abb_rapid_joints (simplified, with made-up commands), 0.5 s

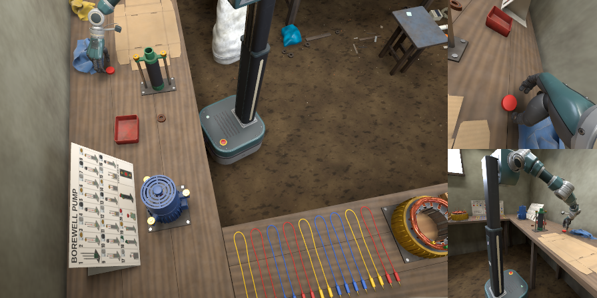R joints 43 40 -62 50 104 -41 -65, 595 -267 854, 0 0 -100, 67 74 0, 54, tips 15 12 125, 23 81 125, 6 82 125, -10 40 66, -22 39 59. Torso joints 895. Base. Camera 603 884 2036, -23 -37 -90, -88 48 3
MoveAbsJ [42.6,39.7,-62.4,49.7,103.6,-40.6,-65.4], v10, fine, tool0;
g_MoveTo 53.9;
Set_thumb [15.2,12.2,124.6];
Set_index [23.4,80.6,124.8];
Set_middle [6.2,81.6,125.0];
Set_ring [-10.1,40.0,66.0];
Set_little [-21.7,38.9,59.2];
Set_torso [895.0];
Set_base [0.0,0.0,0.0];

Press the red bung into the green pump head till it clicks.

MoveAbsJ [39.5,38.0,-61.0,47.8,104.3,-38.7,-68.6], v80, fine, tool0;
g_MoveTo 53.5;
Set_thumb [15.4,12.2,124.5];
Set_index [23.3,81.3,124.8];
Set_ring [-10.2,40.7,65.7];
Set_little [-21.0,38.8,58.4];
